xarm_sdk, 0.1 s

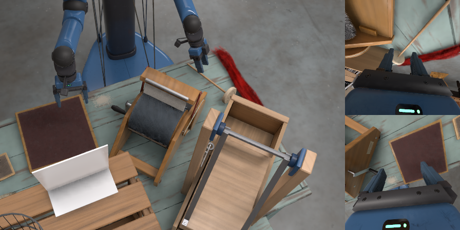R 502 -342 887, 27 -4 -96, -11 -99 1, 94. L 417 252 776, 41 21 -89, -70 69 -17, 46. Camera 1345 -327 2336, -41 21 -89, 31 95 8
right.set_servo_cartesian([502.3, -341.7, 887.0, 179.6, -15.7, -6.2])
right.set_gripper_position(850)
left.set_servo_cartesian([417.5, 252.2, 775.9, -169.2, 25.5, -129.7])
left.set_gripper_position(420)

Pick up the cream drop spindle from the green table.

right.set_servo_cartesian([502.4, -341.7, 887.1, 179.6, -15.7, -6.2])
left.set_servo_cartesian([387.0, 258.3, 760.6, -175.6, 27.7, -145.1])
